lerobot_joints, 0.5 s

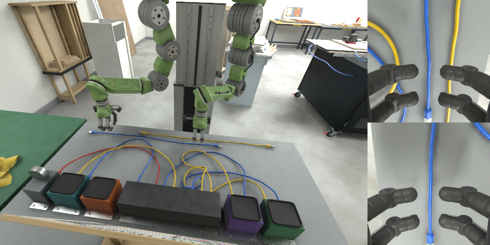R joints 51 -23 34 93 132 131 75, 271 -436 51, 0 0 -100, 99 11 0, 23, tips 18 -19 131, 18 19 131, -18 19 131, -18 -19 130. L joints -36 -19 4 122 128 137 164, 278 57 51, 0 0 -100, -100 0 0, 23, tips 18 19 131, 18 -19 131, -18 -19 131, -18 19 130. Torso joints 811. Base. Camera 947 52 662, -79 -9 -61, -13 99 3
{"right_j1.pos": 51.3, "right_j2.pos": -23.4, "right_j3.pos": 34.5, "right_j4.pos": 92.7, "right_j5.pos": 132.2, "right_j6.pos": 131.2, "right_j7.pos": 74.6, "right_grip.pos": 18, "right_thumb_x.pos": 18.4, "right_thumb_y.pos": -19.5, "right_thumb_z.pos": 130.6, "right_index_x.pos": 18.4, "right_index_y.pos": 19.1, "right_index_z.pos": 130.6, "right_middle_x.pos": -18.4, "right_middle_y.pos": 19.4, "right_middle_z.pos": 130.8, "right_ring_x.pos": -18.4, "right_ring_y.pos": -19.2, "right_ring_z.pos": 130.4, "left_j1.pos": -35.7, "left_j2.pos": -18.7, "left_j3.pos": 4.4, "left_j4.pos": 121.6, "left_j5.pos": 128.3, "left_j6.pos": 136.6, "left_j7.pos": 164.0, "left_grip.pos": 18, "left_thumb_x.pos": 18.3, "left_thumb_y.pos": 19.4, "left_thumb_z.pos": 130.7, "left_index_x.pos": 18.4, "left_index_y.pos": -19.3, "left_index_z.pos": 130.5, "left_middle_x.pos": -18.4, "left_middle_y.pos": -19.3, "left_middle_z.pos": 130.5, "left_ring_x.pos": -18.4, "left_ring_y.pos": 19.4, "left_ring_z.pos": 130.3, "t1.pos": 811.1, "forward.pos": 0.0, "left.pos": 0.0, "turn_left.pos": 0.0}

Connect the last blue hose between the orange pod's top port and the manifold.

{"right_j1.pos": 57.6, "right_j2.pos": -8.4, "right_j3.pos": 27.2, "right_j4.pos": 79.3, "right_j5.pos": 138.3, "right_j6.pos": 121.1, "right_j7.pos": 75.3, "right_grip.pos": 18, "right_thumb_x.pos": 18.5, "right_thumb_y.pos": -19.4, "right_thumb_z.pos": 131.2, "right_index_x.pos": 18.4, "right_index_y.pos": 19.4, "right_index_z.pos": 130.8, "right_middle_x.pos": -18.4, "right_middle_y.pos": 19.3, "right_middle_z.pos": 130.9, "right_ring_x.pos": -18.4, "right_ring_y.pos": -19.5, "right_ring_z.pos": 130.7, "left_j1.pos": -25.4, "left_j2.pos": -21.9, "left_j3.pos": 0.7, "left_j4.pos": 121.5, "left_j5.pos": 136.2, "left_j6.pos": 124.8, "left_j7.pos": 162.1, "left_grip.pos": 18, "left_thumb_x.pos": 18.6, "left_thumb_y.pos": 19.5, "left_thumb_z.pos": 130.9, "left_index_x.pos": 18.4, "left_index_y.pos": -19.5, "left_index_z.pos": 130.7, "left_middle_x.pos": -18.4, "left_middle_y.pos": -19.4, "left_middle_z.pos": 130.5, "left_ring_x.pos": -18.4, "left_ring_y.pos": 20.0, "left_ring_z.pos": 130.4, "t1.pos": 811.0, "forward.pos": 0.1, "left.pos": -0.1, "turn_left.pos": 0.0}
